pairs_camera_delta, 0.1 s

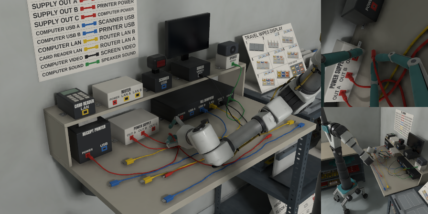R 46 113 1517, -32 5 95, 17 99 1, 21, tips 0 -34 201, 8 4 200, -8 4 200. Base. Camera 1621, -1 -91 -42

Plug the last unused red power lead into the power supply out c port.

position x=+0 y=-1 z=+0 grip=-5 thumb thumb_x=+0 thumb_y=+8 thumb_z=+0 index index_x=+0 index_y=+0 index_z=+0 middle middle_x=+0 middle_y=+0 middle_z=+0 | base forward=+0 left=+0 turn_left=+0.0
